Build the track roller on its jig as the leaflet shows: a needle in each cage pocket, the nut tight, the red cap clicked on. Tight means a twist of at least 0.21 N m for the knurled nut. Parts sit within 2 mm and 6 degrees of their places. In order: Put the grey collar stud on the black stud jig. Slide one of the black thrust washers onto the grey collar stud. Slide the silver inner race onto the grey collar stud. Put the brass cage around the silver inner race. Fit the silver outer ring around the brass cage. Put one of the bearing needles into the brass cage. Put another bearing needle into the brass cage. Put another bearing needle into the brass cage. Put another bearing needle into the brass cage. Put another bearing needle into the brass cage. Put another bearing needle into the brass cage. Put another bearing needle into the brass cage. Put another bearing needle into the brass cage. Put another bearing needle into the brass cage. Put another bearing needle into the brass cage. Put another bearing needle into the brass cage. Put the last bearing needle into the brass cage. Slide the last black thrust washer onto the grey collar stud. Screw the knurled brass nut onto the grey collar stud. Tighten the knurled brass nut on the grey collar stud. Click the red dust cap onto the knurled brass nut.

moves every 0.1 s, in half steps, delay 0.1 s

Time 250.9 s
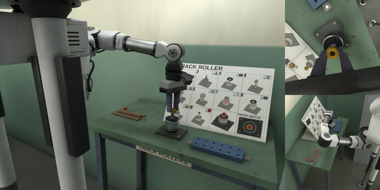C516 R533574436500600500422500437028e447504464

R498504499
R498512499
R498518499
R500520500
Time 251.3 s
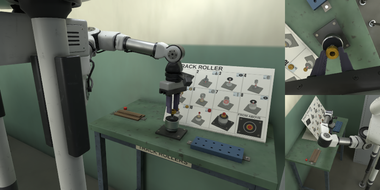C516 R533575436500600500422500437028e447504464

R500518500
R500518500
hold
hold
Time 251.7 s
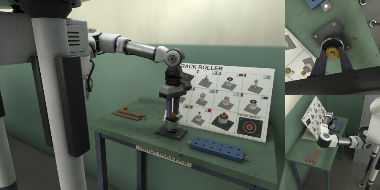C516 R533579436500600500422500437028e448506465

hold
R499502502500550500500e496522507
R499502502500600500500
R502502501500624500500
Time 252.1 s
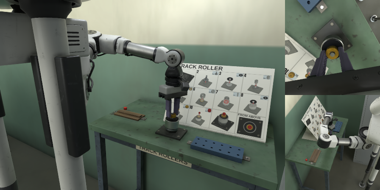C516 R533579436500600500410500456028e448507465

R502502501501626498500
R502502501501626498500e499538510
R502502501503626500500
R502502501503626500500
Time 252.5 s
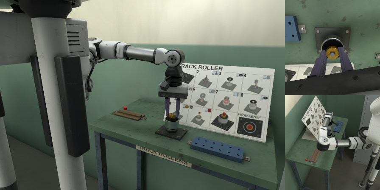C516 R533579436500600500409500542028e448514467

R500502500500628500500
R500502500502628501500e502534507
R500502500502626501500
R500502500502626501500
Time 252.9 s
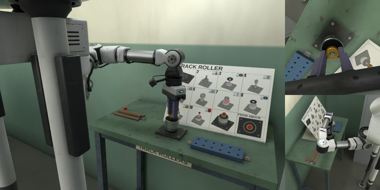C516 R533579436500600500476500597028e448520469

R500502500502626501500
R500502500502626501500
R500502500503626500500
R500502500503626500500e503526503
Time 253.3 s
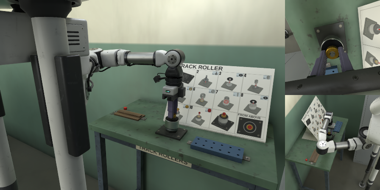C516 R533579435500600500560500580028e448525470

R500502500503626500500
R500502500502626501500
R500502500502628501500
R499502502500628500500e499522502
